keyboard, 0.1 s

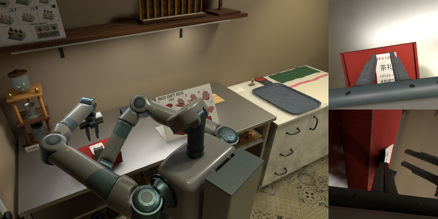R -384 911 1042, -31 41 86, -22 -91 36, 0. L -440 869 1130, -12 97 21, 86 0 51, 36. Base. Camera 1871, -1 52 85, 100 3 0

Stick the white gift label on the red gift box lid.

L> f12 s1
